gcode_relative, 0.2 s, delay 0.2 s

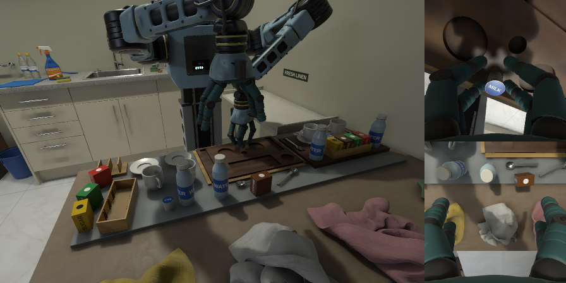R 571 -93 252, 0 0 -100, 0 100 0, 112, tips 19 -66 131, 19 66 131, -19 66 131, -19 -66 131. L 328 49 50, 1 1 -100, 48 -88 0, 20, tips 19 18 131, 19 -18 131, -19 -19 131, -19 19 131. Base. Camera 984 -259 420, -86 25 -45, 30 95 -4

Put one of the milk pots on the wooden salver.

T2 G91 G1 X0.0 Y0.0 Z0.0 A0.0 B0.0 C0.0 S37.2
T2 M100 (thumb) 0.0 9.0 -0.3
T2 M100 (index) 0.0 -8.7 -0.1
T2 M100 (middle) 0.0 -9.0 0.5
T2 M100 (ring) 0.0 11.0 1.1
